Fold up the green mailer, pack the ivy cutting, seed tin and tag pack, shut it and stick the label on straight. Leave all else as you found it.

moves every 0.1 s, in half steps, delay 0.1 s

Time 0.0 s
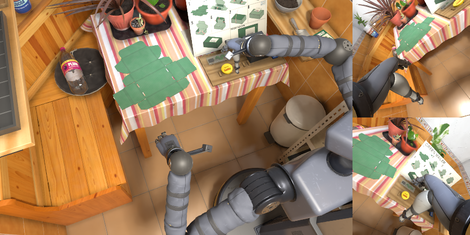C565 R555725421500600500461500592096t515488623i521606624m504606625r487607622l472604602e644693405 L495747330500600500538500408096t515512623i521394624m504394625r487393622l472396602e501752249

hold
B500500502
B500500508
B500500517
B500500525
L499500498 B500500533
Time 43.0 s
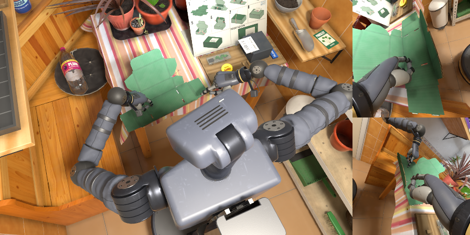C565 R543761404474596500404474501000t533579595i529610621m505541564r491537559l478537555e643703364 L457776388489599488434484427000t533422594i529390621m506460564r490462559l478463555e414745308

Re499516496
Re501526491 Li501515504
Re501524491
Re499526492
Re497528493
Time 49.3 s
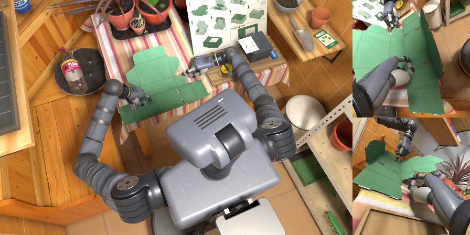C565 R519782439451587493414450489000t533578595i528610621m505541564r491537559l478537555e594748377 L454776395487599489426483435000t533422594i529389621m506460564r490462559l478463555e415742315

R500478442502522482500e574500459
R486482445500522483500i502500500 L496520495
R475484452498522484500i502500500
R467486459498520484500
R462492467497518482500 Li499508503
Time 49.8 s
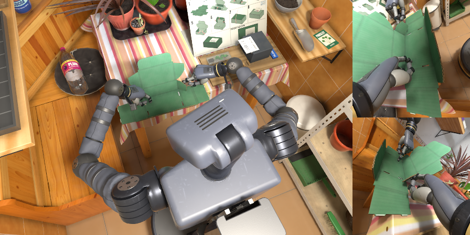C565 R519777424465594503407465508000t533578595i528608622m505541564r491537559l478537555e611749366 L454775395487599489425483435000t533422594i530391621m506460564r490462559l478463555e415743315

R457498476497518480500i503503499
R453502490497518482500
R458510503497516486500i502505498
R469512508496510491500 Li499508503
R483508506498504494500i500503499
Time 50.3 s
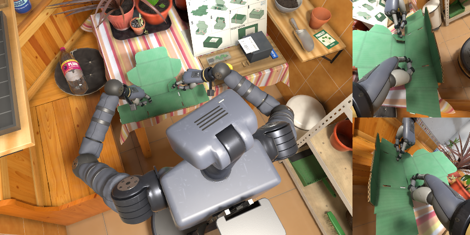C565 R509777419481598505405480524000t533578595i530609621m505541564r491537559l478537555e606750369 L454775395487599489425483436000t533422594i530391622m506460564r490462559l478463555e415743315

R501502504500500500500i499502500
R521494499502494506500i498501500 L499520496i499507502
R539492502503484514500i498500500 Li498506502
R556500518502476523500i498499500
R572500516503482525500 L497520497
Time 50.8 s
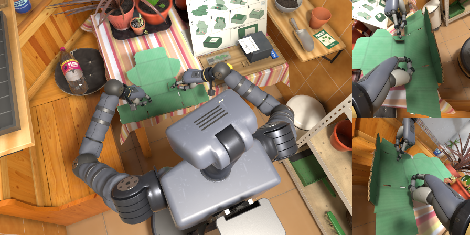C565 R512776419477597505405477520000t533578595i529612621m505541564r491537559l478537555e609749369 L454775395487599489425483436000t533422594i529391622m506460564r490462559l478463555e415743315

R592488489503500520500i500498501
R595480456502516512500
R582482435501522508500e608444419 Li498506501
R564488427500522506500e599430422
R548500424502520506500 Li499505501
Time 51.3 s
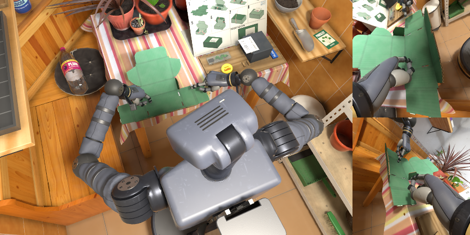C565 R534772412462592509411461522000t533578595i529610622m505541564r491537559l478537555e633740352 L454775395487599489425483436000t533422594i529391622m506460564r490462559l478463555e415743315

R537508422503518507500 Li499506502
R518524429500514506500 Li499505502
R495544446499508503500
R473550474497504499500 Li498507502
R458540501499502498500
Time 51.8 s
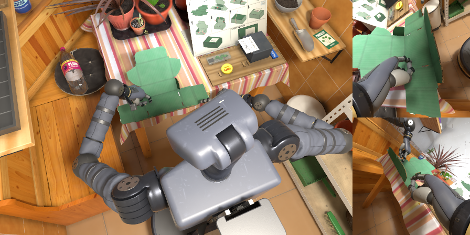C565 R542776393459589517417455534000t533578595i529610622m505541564r491537559l478537555e645731333 L454776395487599489425483436000t533422594i529390621m506460564r490462559l478463555e416742315

R457518527499494496500
R470494552496480489500e469514578 Li498507503
R480480565494470483500i500501499e469498599 Li499508503
R476478562495466481500 Li499507503
R467480553497464480500 Li499506503
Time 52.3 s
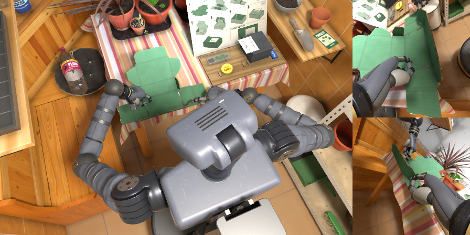C565 R533779401464593510410463524000t533578595i529609622m505541564r491537559l478537555e636740346 L454775395487599489425483436000t533422594i528391621m506460564r490462559l478463555e416742315

R457484544497464480500i499502499 L494520496
R452486531499466479500 Li499505502
R451486516500468477500 Li499506502
R453490505502470476500i500501500
R457492495504472475500
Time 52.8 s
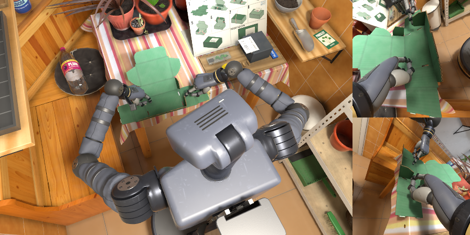C565 R523775410482598499402482493000t533578595i528609621m505541564r491537559l478537555e617743369 L454775395487599489425483436000t533422594i529390622m506460564r490462559l478463555e415742315

R465496485505474474500 Li499506501
R471502479505478479500i501502500 Li499505501
R482506479503486486500
R493504486502494493500
R503502501499502503500i501502499
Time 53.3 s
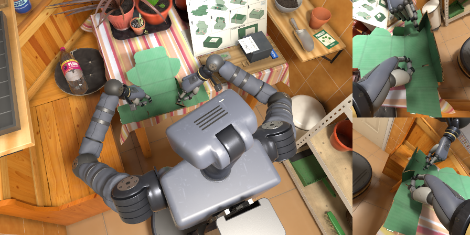C565 R515774406503600501404503471000t533578595i528611621m505541564r491537559l478537555e603741380 L454776395487599489425483436000t533422594i529390621m506460564r490462559l478463555e415742315

R513498523496512512500 Li498506502
R530502529494524524500i501501499
R552510523494536534500
R573504507495536538500i500498501
R587484482497526533500
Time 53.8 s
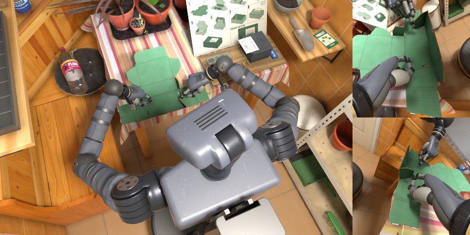C565 R521775410487599498402487488000t533578595i529612620m505541564r491537559l478537555e614743372 L454776395487599489425483436000t533422594i529390621m506460564r490462559l478463555e415743315

R584474466498518529500i500498501
R570480463494514530500 Li499506503
R546494470489512534500
R520508480482510537500
R501518485476510539500 Li499506502
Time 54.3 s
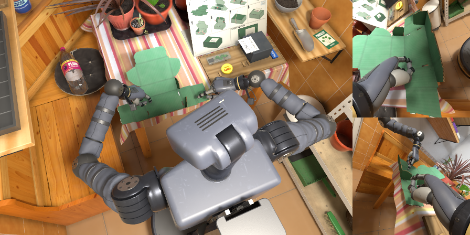C565 R539770402457590499410457507000t533578595i529610622m505541564r491537559l478537555e638736349 L454775395487599489425483436000t533422594i529390622m506460564r490462559l478463555e415742315

R494522483474510540500
R493524481474510540500 Li499505501
R493524481474510540500
R491524482476510539500 Li499506502
R492522484478510538500
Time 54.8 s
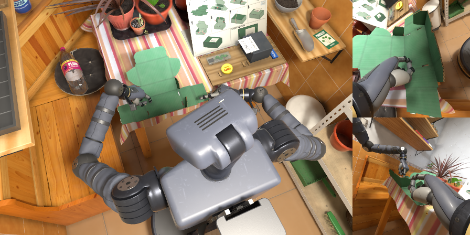C565 R538774396426565487434430528000t533578595i529610622m505541564r491537559l478537555e630752332 L454776395487599489425483436000t533422594i529390621m506460564r490462559l478463555e415743315

R491518488482506530500
R493512494490502514500
R497504499497500503500
R500502500498500501500
Li498506502
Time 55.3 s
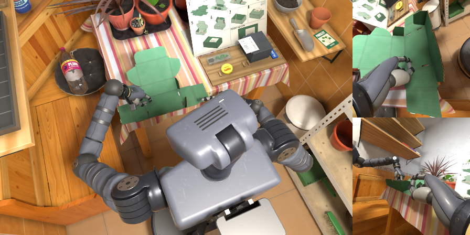C565 R536777393412545484452422540000t533578595i529610622m505541564r491537559l478537555e621760325 L454776395487599489425483436000t533422594i529390621m506460564r490462559l478463555e415742315

R499502503
hold
hold
hold
R497502503
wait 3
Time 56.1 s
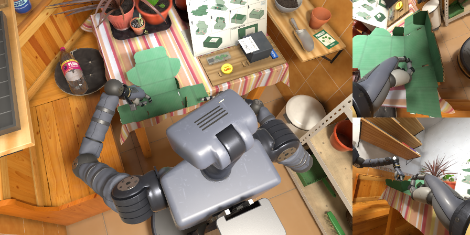C565 R536777393412545483452422541000t533578595i529610622m505541564r491537559l478537555e621760325 L454776395487599489425483436000t533422594i529390621m506460564r490462559l478463555e415742315

Rt499498502i499500500m500499501 Li499507502
Rt498484516i498499501m500498512
Rt494458529i497497502m500509540r500501502l500500501
Rt489433527i496496502m500541556r500501503
Rt487434514m502564545r500502506l501501504 Li499507503
Rt488452500i498498501m501555519
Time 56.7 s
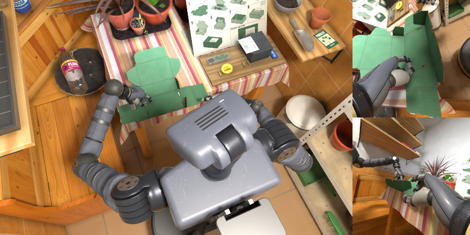C565 R536777393412545483452422541044t525526627i525607624m506563617r491538561l478537556e621760325 L454776395487599489425483436000t533422594i529390621m506460564r490462559l478463555e415743315

Rt492473496r499502504l500502503
Rm500510499r500501501l500501501
Rr500501501l500501501
hold
R498502501498502501500
R491512486486514507500
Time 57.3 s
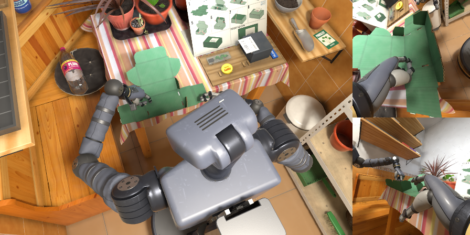C565 R536777393412545483452422541096t515488623i524606624m506606626r490540566l479539560e621760325 L454775395487599489425483436000t533422594i529390622m506460564r490462559l478463555e415742315

R482524468470528516500
R476528458463534520500e466514404 Li498506502
R473530457461534521500
R475532462463534520500
R477534468465532520500
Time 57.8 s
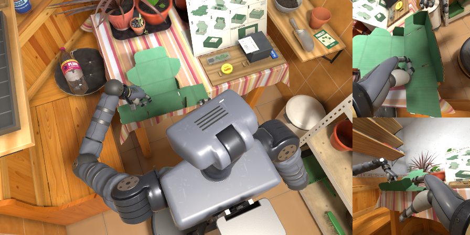C565 R531782385404529496476432569096t515488623i524606624m506606626r490540566l479539560e613763305 L454775395487599489425483436000t533422594i529390622m506460564r490462559l478463555e415742315

R479536478468526518500
R480538486470522518500
R481542490471520515500
R482540496473518514500
R478524517479516512500 Li499506502
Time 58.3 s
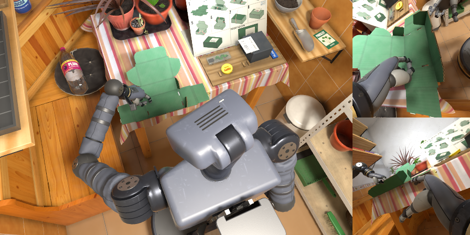C565 R525792380402513514506454589096t515488623i524606624m506606626r490540566l479539560e597764288 L454775395487599489425483436000t533422594i529390622m506460564r490462559l478463555e415742315

R477506541486512507500e476514515
R482498548493506503500
R487496539 Li499507502
R493484522
R496472508500498500500
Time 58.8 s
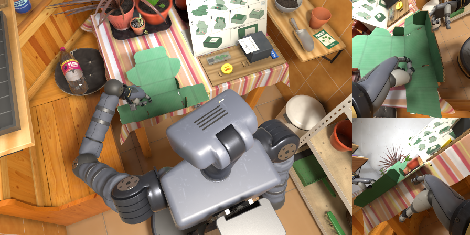C565 R520794388403509521517466592096t515488623i524606624m506606626r490540566l479539560e590767291 L454776395487599489425483436000t533422594i529390621m506460564r490462559l478463555e415743315

R501472504505496496500
R507476506512492491500t500502501i500498501m500498500
R511478511521484488500
R508478516532476482500t500504501i500496501m500497500
R506478521538472477500t500505501i501499500m500499500e540504566
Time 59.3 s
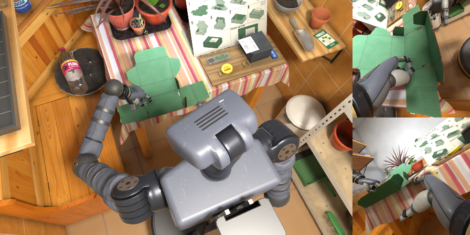C565 R521787390402513515508457590096t515490624i523603625m506605625r490540566l479539560e597767295 L454776395487599489425483436000t533422594i529390621m506460564r490462559l478463555e415743315

R503478525544468475500t500512503i501496501m500495501r500500498l500500498e536504574
R499478526547464472500t501521503i501494501m500490501r500500497
R498478529551462470500t501524502i501492501m500488500r500500497l501500497
R493476533555460469500t501523500i501493501m500490500r500500497
R485476535554458467500t500515498i501496499m500493499r500500497l501501498
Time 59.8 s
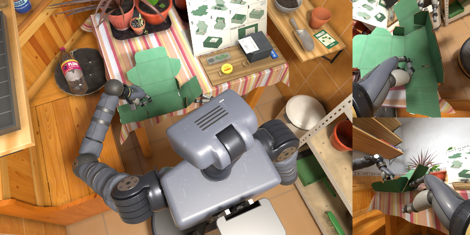C565 R523781395407535495469427561065t516512627i522589628m506594626r490540563l479539557e608767317 L454776395487599489425483436000t533422594i529391621m506460564r490462559l478463555e415743315

R480476537552460468500t500510497i501498498m500494499r500500497l501501498
R480478537550464468500t501511496i501493497m500488498l500500498
R475480531541470474500t500502498i501499498m500492499r499500500l501500500 Li498505502
R472482521529478481500t499491500m500497500r500500502l500500502e496476568
R479490512515488490500t499475501i501510499m500510501r500498503l500500502
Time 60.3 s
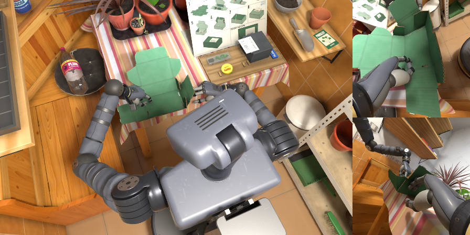C565 R519776404425565489434425506031t516532623i523577626m506578624r490540560l479540555e612761345 L454775395487599489425483436000t533422594i529391621m506460564r490462559l478463555e415743315

R491496504t499489501i501499499m500499501r500500505
R513500500495504504500t500488500i501507499m500505501l500500502
R533502498488508507500t500497500i501505500m500500501
R552502506491506505500t500496500i500505500m500504500l500500502
R564500517t500499500i500501500
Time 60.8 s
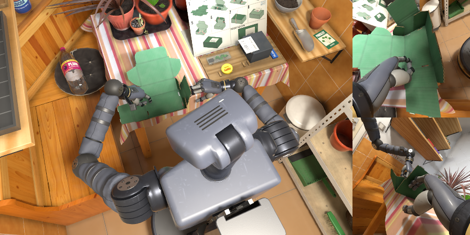C565 R520775405426567489433426502057t515511625i524583625m506583626r490540566l479540558e613759348 L454776395487599489425483436000t533422594i529390621m506460564r490462559l478463555e415742315

R575494517508500499500i500499500l500499501
R582482514519498499500t500501500i500498500m500499500
R571460518517490494500t500505500m500497500e544460515
R551436528507484485500t500501500i500498500m500498500
R517420528504484475500t500504500i500497500m500498500
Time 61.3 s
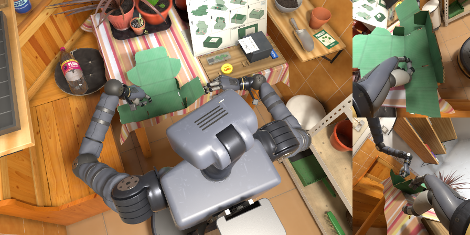C565 R540770409427568494432427494057t515511625i524583625m506583625r490540566l478539559e623753346 L454775395487599489425483436000t533422594i528390621m506460564r490462559l478463555e415742315

R484414521505484468500t500499500i500499500m500499500
R454424509507486463500
R434442499509488460500
R416458493509490460500
R407466490509490462500
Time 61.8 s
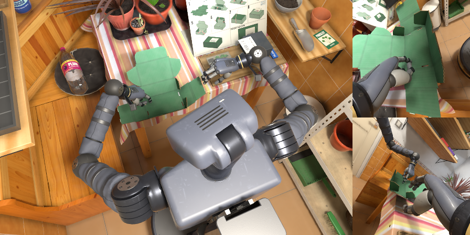C565 R535750412453587489415452479054t515512625i524581625m506581626r490540566l478539559e624738366 L454775395487599489425483436000t533422594i529390621m506460564r490462559l478463555e415742315

R403478485510490464500
R404488483511492466500 Li499505502
R407506479509496473500t500501500i500499500
R410522476507500478500t500500499
R414532475506500481500t500505500i499498500m500497500
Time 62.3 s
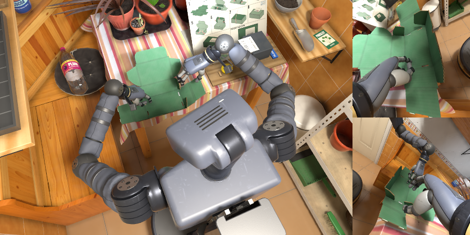C565 R511746408485599495406484469054t515512625i524581625m506581626r490540566l478539559e603733386 L454776395487599489425483436000t533422594i529390621m506460564r490462559l478463555e415742315

R418538475506500483500t500501500i500499500m500499500
R437552481506500487500
R459568488504500492500
R476584494t500499500
R487590499
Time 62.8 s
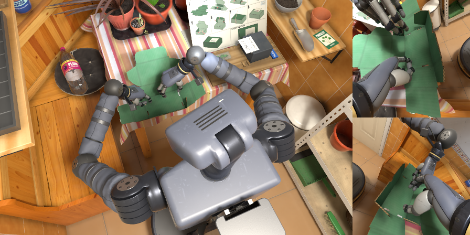C565 R492759402500600500405500469051t515514624i524580625m506580626r490540566l478539559e585736389 L454776395487599489425483436000t533422594i529390621m506460564r490462559l478463555e415742315

R494576502 Li498505502
R499556503
R500540500
R501528502 L497518499
R499516503 L500506500
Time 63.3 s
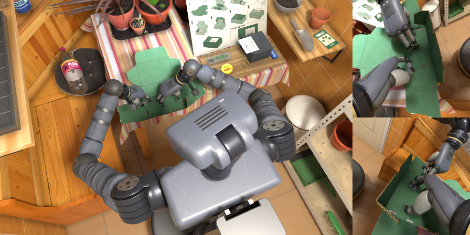C565 R491777401500600500405500469052t515513624i524580625m506580625r490540566l478539559e585743384 L454775395487599489425483436000t533422594i529390622m506460564r490462559l478463555e415742315

L501490502494500507500
R501518504i500501500 L486460497501506497500
L465434487508512488500i501499499
Ri499501500m500502500 L445450478517514477500i501496498
Ri499501500 L432482478522512468500i501496498
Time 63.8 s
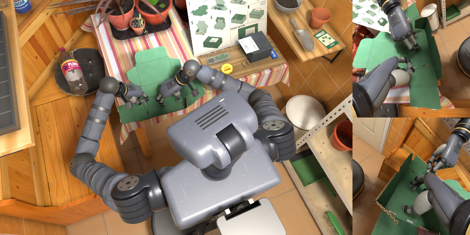C565 R491777401500600500405500469052t516513624i524580625m506580625r490540566l478539559e585743384 L451767393489599492422486439000t533422594i527394623m506460564r490462559l478463555e412740313

Rt498501500 L425508483525508463500
L426522489526506460500i501499500
Ri499502501m500502501 L430528501526506460500
Rt498502501 L437530513525506463500
L454530543520508469500
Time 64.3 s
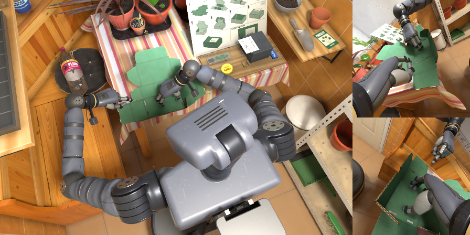C565 R491777401500600500405500469053t515512624i524580625m506580625r490540566l478539559e585743384 L433768390524596515419528448000t533422594i529390621m506460564r490462559l478463555e408743297

Rt498502500 L472528573516508475500
L488520560510504486500
Rt498502500i500503500 L498510529502502495500
Rm500500501 L496504508
Rt498502500
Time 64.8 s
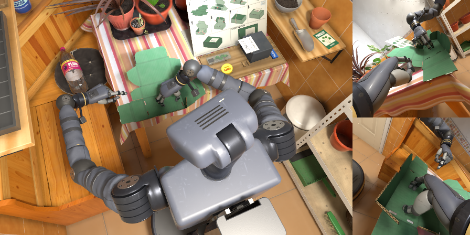C565 R491777401499600500405499469053t516513624i524580626m506581625r490540566l478539559e585743384 L427772402544586525425550457000t533422594i529390622m506460564r490462559l478463555e414744310

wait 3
Rt497503500
Rm499500500
L499504503
Rt497504499
hold
Ri500501499 L500502504
